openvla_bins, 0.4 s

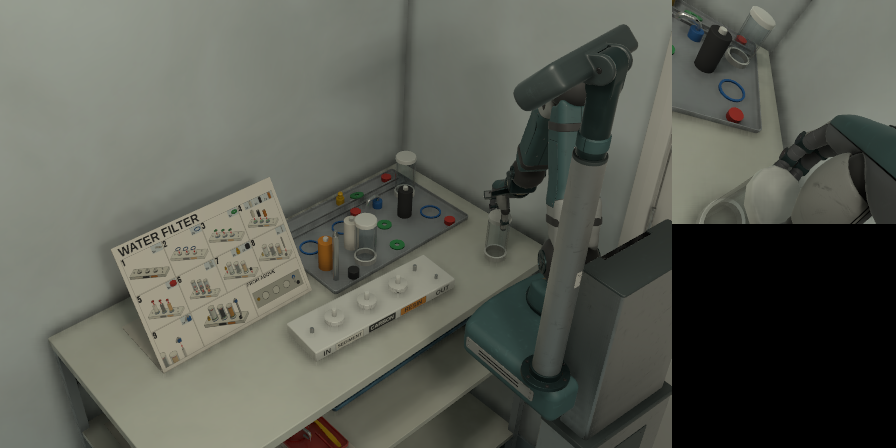R 410 -18 2076, 2 80 60, -9 -59 80, 51, tips 16 11 125, 24 77 125, 6 77 125. Base. Camera 1378, -1 -79 -61

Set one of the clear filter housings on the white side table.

128 130 130 127 128 126 138 127 110 130 129 138 129 128 138 130 128 128 128
